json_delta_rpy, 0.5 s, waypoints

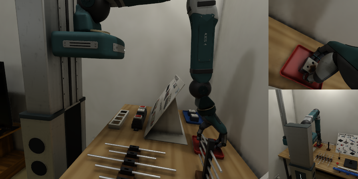R 530 33 794, -21 22 -95, 92 -28 -26, 43, tips 15 15 125, 22 73 125, 4 74 126. Base. Camera 282 -553 1115, -11 97 -21, 99 12 5

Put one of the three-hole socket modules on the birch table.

{"arm": {"position": {"x": -0.1, "y": 0.0, "z": -0.4}, "rotation": {"roll": 0.1, "pitch": 0.0, "yaw": 0.4}, "grip": 0.57, "thumb": {"thumb_x": 0.8, "thumb_y": -3.0, "thumb_z": -0.2}, "index": {"index_x": -1.0, "index_y": 8.6, "index_z": 0.0}, "middle": {"middle_x": 0.0, "middle_y": 8.4, "middle_z": -1.0}}}
